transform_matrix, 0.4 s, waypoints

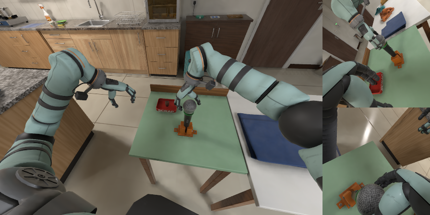R 513 81 206, 14 -38 -91, -32 86 -41, 66, tips 13 0 105, 18 79 105, 4 78 105. L 391 315 258, 0 0 -100, -73 68 0, 50, tips 13 -8 104, 18 -70 105, 4 -71 105. Base. Camera 140 35 584, 62 30 -73, 39 -92 -5
right matrix: -0.938 -0.317 0.142 0.513 -0.348 0.857 -0.380 0.081 -0.002 -0.405 -0.914 0.206; gripper: 0.066; thumb: 0.013 0.000 0.105; index: 0.018 0.079 0.105; middle: 0.004 0.078 0.105
left matrix: -0.678 -0.735 0.003 0.391 -0.735 0.678 0.000 0.315 -0.002 -0.002 -1.000 0.258; gripper: 0.050; thumb: 0.013 -0.008 0.104; index: 0.018 -0.070 0.105; middle: 0.004 -0.071 0.105
base: 0.000 0.000 0.000

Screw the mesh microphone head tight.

right matrix: -0.307 -0.870 0.386 0.511 -0.952 0.280 -0.125 0.080 0.001 -0.406 -0.914 0.206; index: 0.017 0.079 0.105
left index: 0.018 -0.071 0.105
